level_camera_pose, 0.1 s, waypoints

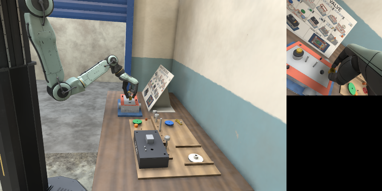R -54 422 1211, 4 100 0, 99 -4 12, 9, tips 19 35 149, 21 72 151, 8 54 76, -14 52 67. Base. Camera 1343, 2 32 95, 100 -7 0
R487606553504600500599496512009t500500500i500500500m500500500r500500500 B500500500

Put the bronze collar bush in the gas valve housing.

R485610558504600501599496513000t501511497i502490497r500499501 B500500501
